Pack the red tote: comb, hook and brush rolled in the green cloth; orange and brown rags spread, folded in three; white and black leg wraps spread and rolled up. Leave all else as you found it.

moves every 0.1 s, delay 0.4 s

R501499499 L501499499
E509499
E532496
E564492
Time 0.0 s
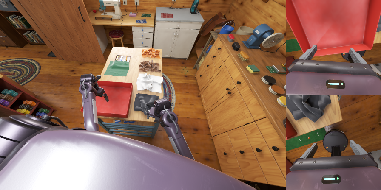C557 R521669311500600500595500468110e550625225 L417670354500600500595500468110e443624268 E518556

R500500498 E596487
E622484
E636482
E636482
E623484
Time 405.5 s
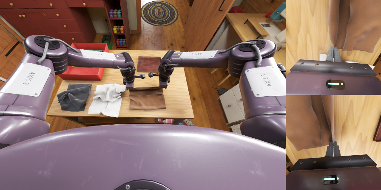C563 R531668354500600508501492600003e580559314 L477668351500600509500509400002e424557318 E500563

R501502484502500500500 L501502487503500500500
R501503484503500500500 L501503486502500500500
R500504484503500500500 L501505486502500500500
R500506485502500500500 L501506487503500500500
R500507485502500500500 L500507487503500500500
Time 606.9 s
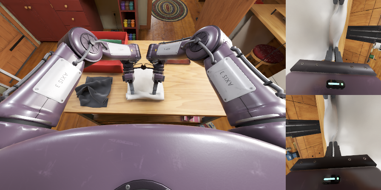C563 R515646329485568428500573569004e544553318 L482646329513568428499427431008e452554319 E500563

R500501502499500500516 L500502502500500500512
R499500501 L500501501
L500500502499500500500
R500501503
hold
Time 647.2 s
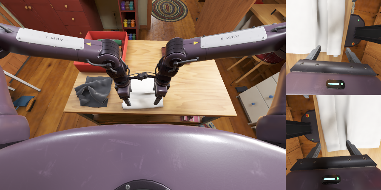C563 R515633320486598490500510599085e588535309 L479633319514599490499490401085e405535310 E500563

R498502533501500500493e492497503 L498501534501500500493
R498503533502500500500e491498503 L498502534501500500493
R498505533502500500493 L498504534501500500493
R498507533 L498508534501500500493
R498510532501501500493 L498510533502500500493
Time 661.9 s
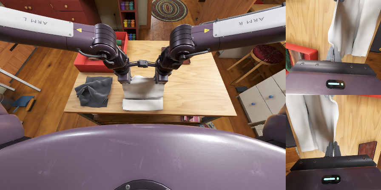C563 R515620342486594530500470595004e588525306 L480621343514594530499530405003e407525308 E500563

R500520525499501500500 L499521525
R500520521498501500500 L500521521499500500500
R500520519 L500521518
R500520518499500500500e492504504 L499520518499499500500
R500520518499500500500e492505504 L499520518498499500500
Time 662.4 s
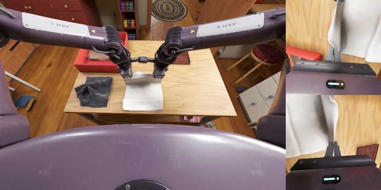C563 R515632358486595527501473596004e582531311 L480632358515595527499527404003e413531312 E500563

R501521518498500500500 L500520518
R501519519 L500519519498500501500
R501515522498500500500 L500515522498500501500
R500512523 L500513523498500500500
R500511524498500499500 L499512524498500500500
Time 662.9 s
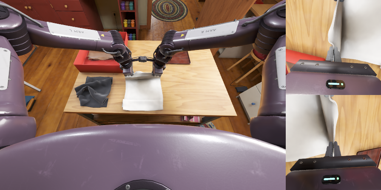C563 R515641366486596525501475597004e576538315 L481641367515596524500525403003e419538316 E500563

R500509519498500500516 L499509519498500500517
R500506509 L500505510
hold
hold
R500501502
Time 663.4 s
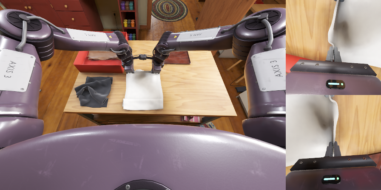C563 R515648377486597521500479598004e568545317 L481648378514597521499521402003e427545318 E500563

hold
L500503502
hold
R500502501500500500520 L500502501500500500520
hold
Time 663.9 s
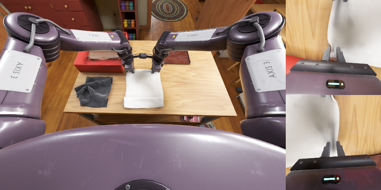C563 R515648378486597521501479598020e567545318 L481648379514597520499521402020e428545319 E500563

hold
hold
hold
R500502502
hold
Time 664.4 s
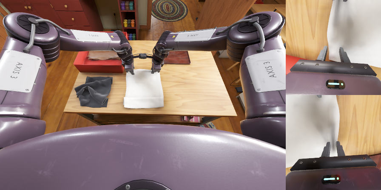C563 R515648378486597521501479598030e568545317 L481649379514597520499521402040e428545319 E500563

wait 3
R500496501499500499505 L500496501499500500505
R500485500 L500485500e493481497
R499476499498500500510 L500476500498500500510
R500475498497500500500e508476495 L500474499497500500500
R499481490497500501519 L501480490497500500520
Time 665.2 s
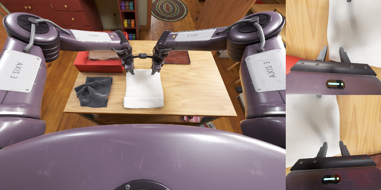C563 R515647378486597520500480598040e567544317 L481648378514597520499520402040e427545318 E500563

R497491474496500501500 L502491474496500499500
R497497464495500501510 L504498463495500498510
R496499460495500502500 L504499460495500498500
R496499460495500502510e523491490 L504499460495500498510e479490491
R496499460495500502500e520490491 L504499460495501498500e481490490
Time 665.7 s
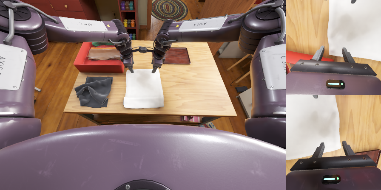C563 R515636371485598516501484599060e572536315 L481636372515598515499515401060e423536316 E500563

R497500460495500502510 L504499460495501499510
R497500460495500502500 L504500460495500498500
R496499460494500502510 L504500460495500498510
R496498461495499502500e514495492 L504499460495500498500e485495491
R497500470496499501500 L503499470496500499500
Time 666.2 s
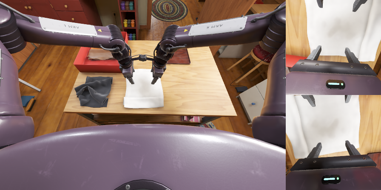C563 R513634349482598508501493600090e582533312 L483634349518598507499507400090e414533313 E500563

R499501486 L501501487
hold
hold
hold
L500501501
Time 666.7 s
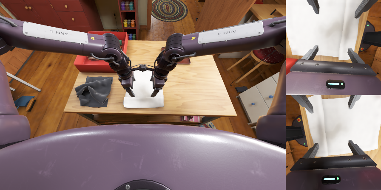C563 R511633331479598501501499600100e587533310 L484633332521598501500501400100e408533311 E500563

R499501500
R498501500 L501501500
L501501500
hold
hold
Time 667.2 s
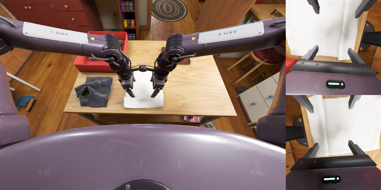C563 R511633331479598500501500600100e587533309 L484633332521598500499500400100e408533311 E500563

R500505492499500500497 L501505492499500500497
R500508482 L502508482
R500509479 L502509478499500500500
R500509479499500500497 L502508478
R500509480 L502509479499500500500
R500510481499500500497e504500498 L501510481499500500497
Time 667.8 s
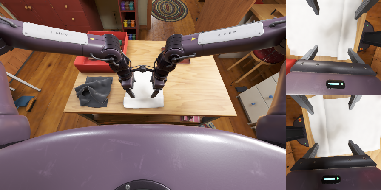C563 R511634328479598499500501600100e588534309 L485634328521598499499499400100e407534310 E500563

R500513489 L501513489
R500516498500500500497 L500516497499500500497e500503501
R500518501 L500518501e502504502
R500519502 L500519502500500500497e501506502
R500518502 L500519501
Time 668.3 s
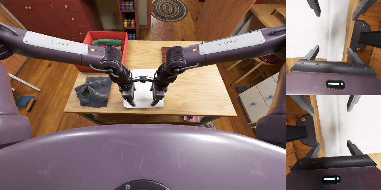C563 R511639317479598499500501600091e589536309 L485639317521598499500499400094e406537311 E500563

R499517501 L500517501
R499511501 L501510501
R500505501499500500497 L500504501
R501501501
R500501501500500500500 L500502501500500500497
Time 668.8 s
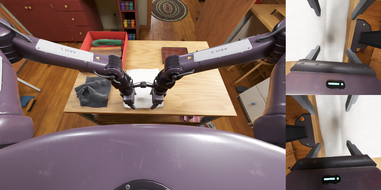C563 R511648317479598499500502600088e587542311 L485648316521598498500498400088e409542313 E500563

hold
R500502501500500500497
L500501501500500500497
R500501500500500500497
L500501501500500500497
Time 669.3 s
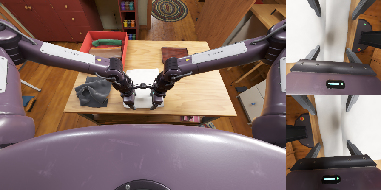C563 R511649317479598498501502600085e587542311 L485649316521598498499498400088e409543313 E500563

hold
R500502502500500500497 L500502501500500500497
R500502501
R500502500500500500497 L500502501499500500497
hold
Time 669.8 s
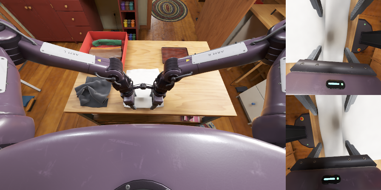C563 R511649316479598499500502600079e587542311 L485649316521598498499498400079e409542313 E500563

R500502501499500500497 L500502501500500500497
L500502500
R500501500500500500497 L500501499500500500497
R500501498 L500501499
R500501498500500500497 L501501498500500500497
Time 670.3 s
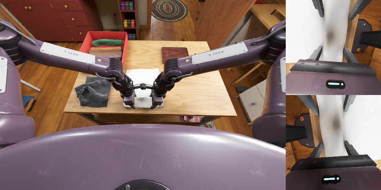C563 R511649316479598499500502600070e587542311 L485649316521598498499498400070e409543313 E500563

R500502498 L501502497
R500502498500500500497 L500502497500500500497
R499502497 L500502498
R499502497500500500497 L500502497500500500497
R500502497 L500502497
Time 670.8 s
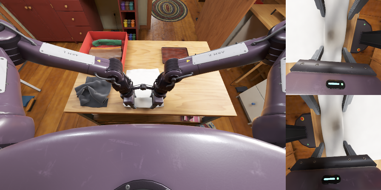C563 R511649315479598498500502600064e588543311 L485649315521598498499498400064e408543313 E500563

R500501497500500500497 L500501497499500500497
R500501497 L500501497
R500502498500500500497 L500502498500500500497
R500502498 L500502498
R500502497499500500497 L500502497500500500497
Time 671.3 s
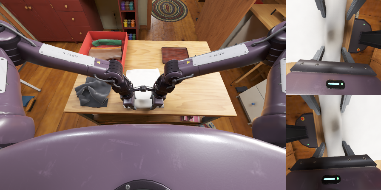C563 R511649313479598499500501600055e588543311 L485649313521598498499498400055e408543312 E500563

R500502497 L500502497
R500502497500500500497 L500502497500500500497
hold
R499501500500500499497 L500501500500500500497
hold
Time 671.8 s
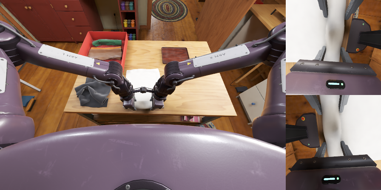C563 R511649311479598498501502600050e588543310 L485649311521598498499498400049e408543312 E500563

R500502502500500500497 L500502502499500500497
R500502502
R500502501499500500497 L501501501500500500497
hold
R500501501500500500497 L500502501500500500497
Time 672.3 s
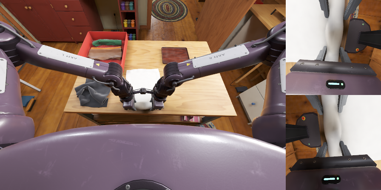C563 R511649310480598499500501600041e588543311 L485649310521598498499498400040e408543312 E500563

hold
R500502501500500500497 L500502501500500500497
Re499495500
R500502501500500500497 L500502501500501500497
R500502502500501500500 L501502502
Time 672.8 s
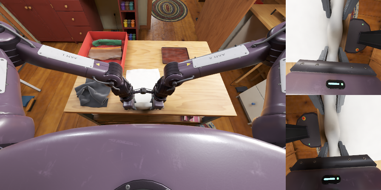C563 R511649310479598498500502600035e588543311 L485649310521598498500498400034e408543312 E500563

R500502501500501500497 L502502502500500501497
R499502501
R500502501500500500497 L501502501500500500497
hold
R500502501500500500497 L500502501499500500497
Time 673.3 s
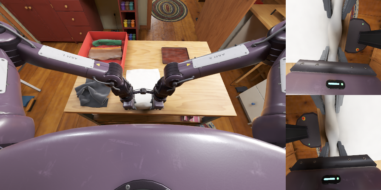C563 R511650310479598499501502600026e588543311 L486650310521598498499498400025e408544313 E500563

hold
R500501503496500500497 L501501502496500500497
R500499504491500500500 L501499504492500500500
R500498505489500500500 L500498505489500500500e501495500
R499498505488500500500 L500498505488500500500e504494501
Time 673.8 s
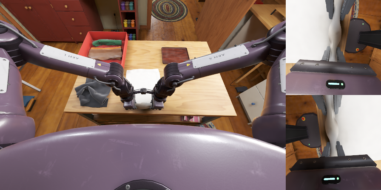C563 R511650310479598499501501600020e588543311 L486650310521598498499498400021e409544313 E500563

R499498504488500500500 L500498505488500500500e503497501
R500498504488500500500 L500498505488500500500
R500498504487500500500 L500498504487500500500
R500497504487500500500 L500498504487500500500
R500498504487500500500 L500498505487500500500
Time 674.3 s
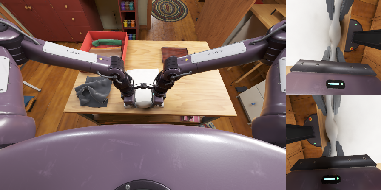C563 R510648311479596482501519598017e586543312 L486648311520596481499481402019e411543314 E500563

R500498505487500500500 L500498505487500500500
R500498505487500500500 L500498505487500500500
R500498505487499500500 L500498504487501501500
R500497504487500500500 L500497504488500501500
R500497504487500500500 L500497505488500500500
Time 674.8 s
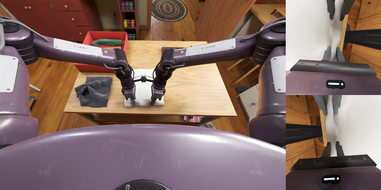C563 R511646313478589459501542591017e581545314 L486646313520589458499457409018e416545316 E500563

R500497505487500500500 L500497505487500500500
R500498506487500500500 L500498505487500500500
R500499504491500500500 L500499504491500500500
hold
hold
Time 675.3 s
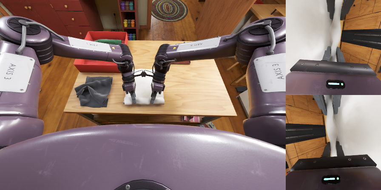C563 R511643315478576439501563578017e571547317 L486643315520576438499437422018e426547319 E500563

hold
R500501503500500500521
R500501504500500500540
R500501504
R500500503
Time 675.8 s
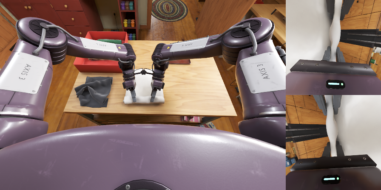C563 R511642315478569431501570571017e567548318 L486642315520569431499429429018e431548319 E500563

hold
R501502502501500500521
R501502504507500500500e519490495
R501500506514500500514
R501498506517500500500
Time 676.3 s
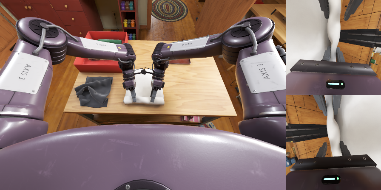C563 R511642316478569432501570571057e566547318 L486642315520570431499430429018e431548319 E500563

R501498505518500500510
R501498505518500500500
R501498504518500499500
R500498503518500499500
R500500502517500500500
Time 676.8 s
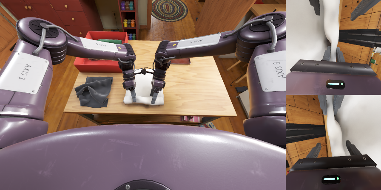C563 R511641317478582448501554584092e577542315 L486643315520570431499430429018e430548319 E500563

R500501502517500500500
R500502502518500500500e514490491
R499501502518500500500
R500502501517500500500
R500502501518500500500
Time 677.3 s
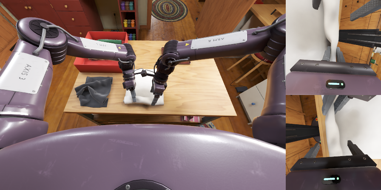C563 R512640319479595479501522598095e587538310 L486643316520569431499430429018e431548319 E500563

R500502501518500500497
R499502502518500500500
R499503502517500500500e492499504
R499505503517500500500
R499507504518500500500
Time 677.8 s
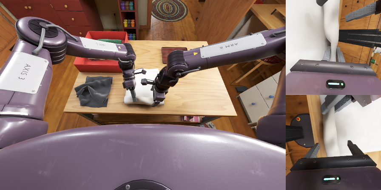C563 R512639319479597513501487599095e590536308 L486642316520570431499430429018e430548319 E500563

R499507504518500500497
R499506506518500500500e480511512
R499506507518501499497e475514512
R500506507517501499500e477517510
R501505505510500500497e488512506
